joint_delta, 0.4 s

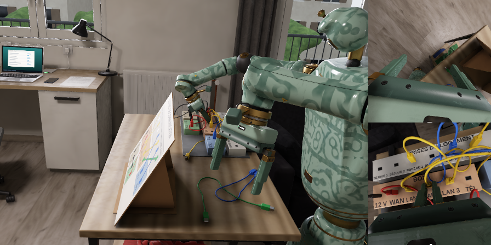R joints 107 52 -125 61 -113 128 -42, 443 -479 56, -60 1 -80, 1 100 1, 14. L joints 138 59 -116 109 -120 108 -134, 504 343 237, 20 15 -97, 57 -82 -1, 110. Torso joints 268. Base. Camera 662 932 582, -7 -93 -36, -100 5 6

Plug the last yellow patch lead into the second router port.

R497497500494501499497515 L499500500500500499501500 B500500500
